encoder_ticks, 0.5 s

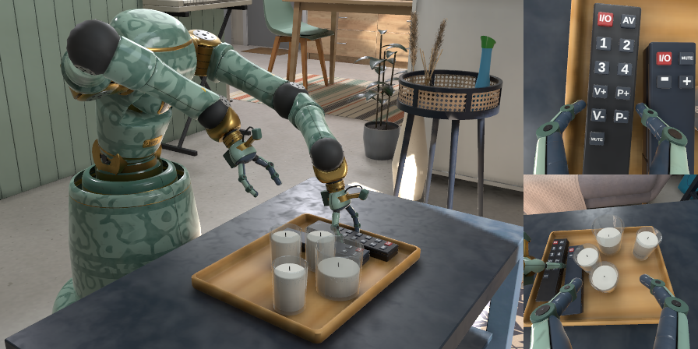R joints 138 37 -134 123 41 -59 -161, 513 -124 620, 71 -3 -70, -4 -100 0, 58, tips 0 -34 96, 0 34 97. L joints 89 13 -84 58 57 -65 138, 601 40 480, 34 -2 -94, -4 -100 0, 50, tips 0 31 97, 0 -30 97. Torso joints 29. Camera 1103 -934 1012, -56 75 -35, 81 59 -1
3614,2468,518,3444,2517,1378,211,58,0,-34,96,0,34,97,3061,2191,1087,2705,2698,1304,3620,50,0,31,97,0,-30,97,29

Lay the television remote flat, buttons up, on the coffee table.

3614,2469,519,3445,2517,1378,212,58,0,-34,96,0,34,97,3062,2185,1088,2692,2699,1306,3614,42,0,28,97,0,-25,97,29
